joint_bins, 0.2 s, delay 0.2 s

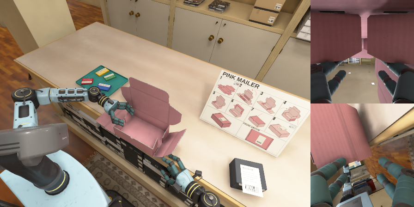R joints 62 107 -84 131 -9 45 -89, 353 -204 967, 28 92 -26, -32 -17 -93, 60, tips 18 -37 131, 19 38 131, -19 38 131, -19 -38 131. L joints 89 71 -102 111 -12 46 -4, 437 95 989, 4 -97 -23, 100 4 0, 65, tips 18 41 131, 19 -40 131, -19 -41 131, -19 41 131. Torso joints 617. Base. Camera 78 -310 1701, 55 36 -75, 56 -83 2

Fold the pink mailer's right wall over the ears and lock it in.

126 107 150 129 97 131 178 139 128 128 128 128 128 128 128 128 128 128 128 128 128 128 128 128 128 128 128 153 128 128 128 128 128 128 128 128 128 128 128 128 128 128 128 128
